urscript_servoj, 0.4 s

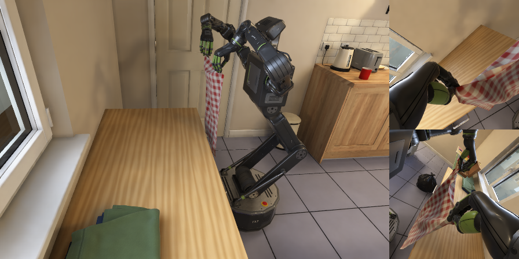R joints 148 61 -115 109 -29 68 143, 341 -158 1215, 3 17 -98, 12 98 17, 0, tips 14 56 117, 22 46 122, 3 59 127, -13 49 122, -28 52 109. L joints 133 48 -81 123 102 -96 71, 345 141 1213, 0 0 -100, -99 11 0, 0, tips 12 -53 119, 21 -54 125, 4 -59 126, -12 -50 122, -28 -52 109. Torso joints 397. Base. Camera 690 1320 1574, -17 -85 -51, -99 16 5
servoj([2.5840, 1.0641, -2.0076, 1.9104, -0.5043, 1.1815, 2.4959]) # right
rq_move(255) # right
set_thumb([0.014, 0.056, 0.117]) # right
set_index([0.022, 0.046, 0.122]) # right
set_middle([0.003, 0.059, 0.127]) # right
set_ring([-0.013, 0.049, 0.122]) # right
set_little([-0.028, 0.052, 0.109]) # right
servoj([2.3297, 0.8394, -1.4062, 2.1466, 1.7865, -1.6759, 1.2431]) # left
rq_move(255) # left
set_thumb([0.012, -0.053, 0.119]) # left
set_index([0.021, -0.054, 0.125]) # left
set_middle([0.004, -0.059, 0.126]) # left
set_ring([-0.012, -0.050, 0.122]) # left
set_little([-0.028, -0.052, 0.109]) # left
set_torso([0.397])
set_base([0.000, 0.000, 0.0000])

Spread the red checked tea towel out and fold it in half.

servoj([2.5826, 1.0627, -2.0075, 1.9089, -0.5041, 1.1810, 2.4951]) # right
set_thumb([0.020, 0.076, 0.104]) # right
set_index([0.019, 0.035, 0.116]) # right
set_middle([0.005, 0.043, 0.118]) # right
set_ring([-0.013, 0.050, 0.122]) # right
set_thumb([0.020, -0.076, 0.104]) # left
set_index([0.019, -0.034, 0.115]) # left
set_middle([0.004, -0.046, 0.120]) # left
set_ring([-0.012, -0.051, 0.122]) # left
set_little([-0.027, -0.052, 0.109]) # left
set_base([0.000, 0.000, -0.0001])
